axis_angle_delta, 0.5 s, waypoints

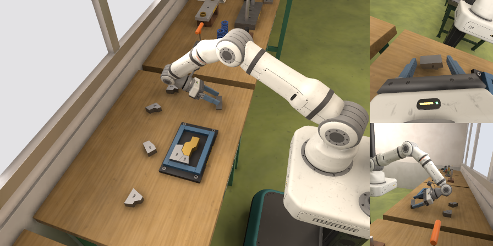R 503 -214 862, -88 -9 -47, -26 91 32, 78. Camera 286 664 1720, 26 -61 -75, -94 -32 -7

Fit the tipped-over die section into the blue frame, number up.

position: -0.6 0.0 -0.3
